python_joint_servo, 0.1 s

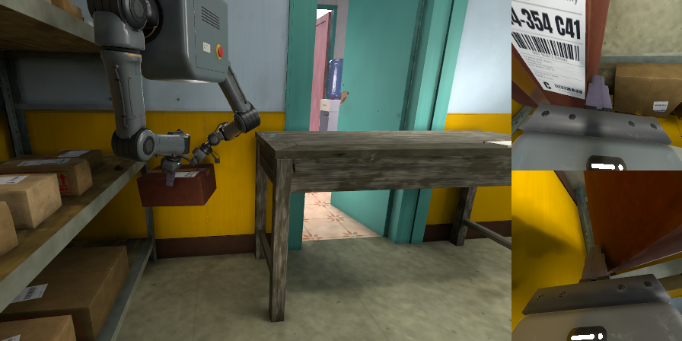R joints -32 0 49 99 -66 -24 8, 231 -414 437, 59 23 -77, -22 97 11, 0. L joints 5 -3 -88 83 41 -72 54, 200 -170 439, 29 -16 -94, -8 98 -19, 0. Torso joints 327. Base. Camera -471 882 827, 25 -93 -26, -97 -26 2
right.servo_j([-0.563, 0.005, 0.851, 1.729, -1.152, -0.412, 0.132])
right.gripper.move(0.000)
left.servo_j([0.093, -0.048, -1.536, 1.456, 0.720, -1.265, 0.940])
left.gripper.move(0.000)
torso.move(0.327)
base.move(0.000, 0.000, 0.000)

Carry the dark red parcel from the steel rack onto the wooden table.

right.servo_j([-0.549, 0.011, 0.839, 1.688, -1.182, -0.388, 0.131])
right.gripper.move(0.001)
left.servo_j([0.077, -0.069, -1.516, 1.424, 0.679, -1.211, 0.949])
torso.move(0.351)
